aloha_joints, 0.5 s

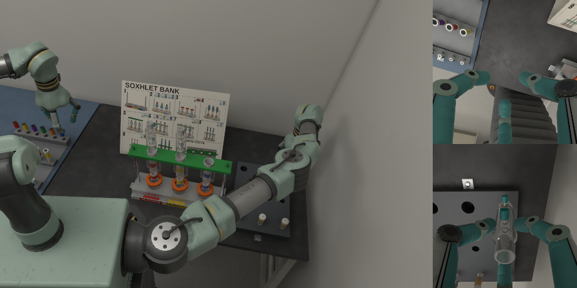R joints 96 60 -112 43 -105 97 -98, 502 -639 124, 0 0 -100, -65 -76 0, 27, tips 0 -22 146, 19 11 146, -19 10 146. L joints 112 34 -100 99 -107 109 -22, 497 158 269, 0 0 -100, 64 -77 0, 44, tips 0 30 147, 26 -15 147, -26 -15 147. Torso joints 342. Base. Camera -226 -254 1008, 67 -9 -74, -2 -99 10
[1.946, 0.592, -1.741, 1.720, -1.870, 1.898, -0.384, 0.31, 0.000, 0.030, 0.147, 0.026, -0.015, 0.147, -0.026, -0.015, 0.147, 1.684, 1.053, -1.955, 0.752, -1.836, 1.693, -1.712, 0.19, 0.000, -0.022, 0.146, 0.019, 0.011, 0.146, -0.019, 0.010, 0.146, 0.342, 0.000, 0.000, 0.000]

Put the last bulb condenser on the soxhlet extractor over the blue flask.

[1.947, 0.593, -1.741, 1.721, -1.870, 1.898, -0.383, 0.31, 0.000, 0.030, 0.147, 0.026, -0.015, 0.147, -0.026, -0.015, 0.147, 1.906, 1.079, -2.024, 0.868, -1.951, 1.876, -1.714, 0.09, 0.000, -0.016, 0.144, 0.012, 0.007, 0.143, -0.012, 0.006, 0.143, 0.342, 0.000, 0.000, 0.000]
